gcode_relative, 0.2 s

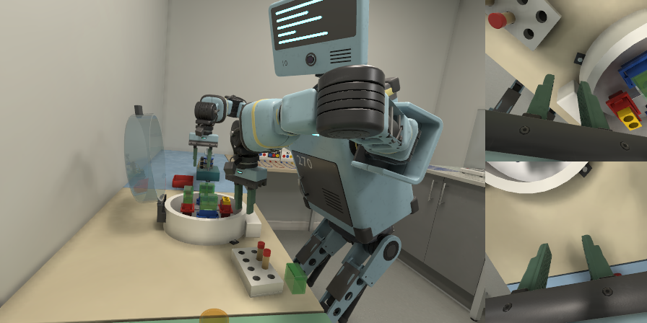R 452 -254 171, 0 0 -100, 99 -16 0, 41. L 390 101 122, -9 -5 -100, 49 -87 0, 32. Base. Camera 640 729 366, -34 -93 -17, -94 33 10

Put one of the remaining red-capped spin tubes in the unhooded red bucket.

T2 G91 G1 X-4.9 Y50.2 Z-8.8 A1.2 B-2.3 C13.4 S31.8
